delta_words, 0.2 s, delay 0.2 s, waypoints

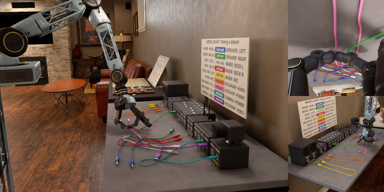R -84 439 1325, 20 90 -39, 97 -12 22, 0, tips 0 -12 158, 30 103 173, 0 6 162, -30 97 176. Camera 469, -1 20 98, 100 3 0

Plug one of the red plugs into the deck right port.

R right 1 down 1 ccw 1 open 1t500510494i500504498m500484489r500500499
